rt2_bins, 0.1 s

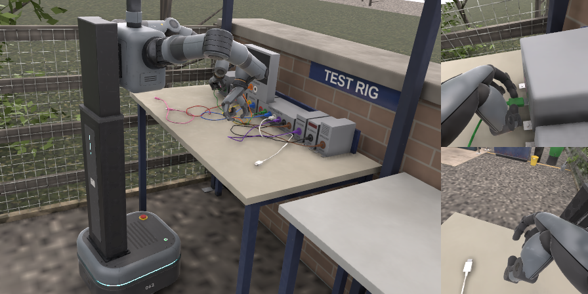R 279 -436 991, 4 -47 -88, -97 19 -15, 18, tips 17 23 108, 26 71 109, 6 44 75, -13 40 67. L 721 220 878, 44 -2 -90, 9 -99 6, 3, tips 16 -32 107, 25 -58 109, 6 -45 63, -14 -43 56. Base. Camera -772 -1588 1568, 59 70 -41, 78 -62 7

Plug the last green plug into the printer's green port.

0 128 128 128 128 128 128 206 128 128 128 128 128 128 128 128 128 128 128 128 129 129 127 128 128 128 255 128 128 128 128 128 128 128 128 128 128 128 128 128 128 128
